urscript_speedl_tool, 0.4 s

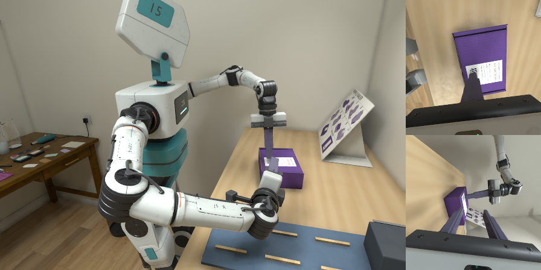R 205 375 658, 35 4 94, 22 -97 -4, 60. L 247 407 834, 5 99 -14, 98 -8 -19, 0. Base. Camera 498, -1 35 94, 100 4 0

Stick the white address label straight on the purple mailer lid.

speedl(in_tool([-0.001, 0.000, 0.000, 0.00, 0.00, 0.00]), a=5) # right
rq_move(135) # right
speedl(in_tool([0.093, 0.062, -0.129, 0.11, 0.18, 0.00]), a=5) # left
rq_move(160) # left
set_base([0.000, 0.000, 0.000])
